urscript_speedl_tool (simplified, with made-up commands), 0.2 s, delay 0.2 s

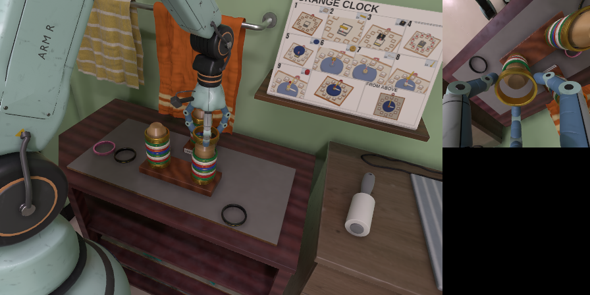R -5 443 628, 0 100 0, -4 0 100, 68, tips 0 -43 147, 36 20 147, -36 21 146. Base. Camera 1411, 5 62 79, 100 -8 0

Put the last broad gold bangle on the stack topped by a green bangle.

speedl(in_tool([0.002, 0.001, 0.103, 0.00, 0.00, 0.00]), a=5)
rq_move(159)
set_thumb([0.000, 0.000, 0.000])
set_index([0.000, 0.000, 0.000])
set_middle([0.000, 0.000, 0.000])
set_base([0.000, 0.000, 0.00])
